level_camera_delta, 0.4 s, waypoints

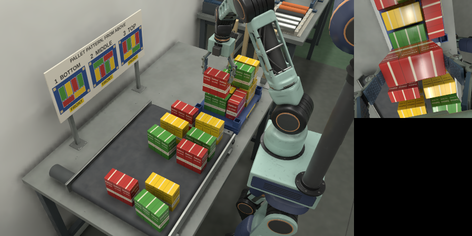R 181 857 1174, -1 100 -1, 86 0 -52, 114. Base. Camera 1065, 0 69 73, 100 0 0

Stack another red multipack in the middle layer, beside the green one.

R582512544501500500486 B500500500
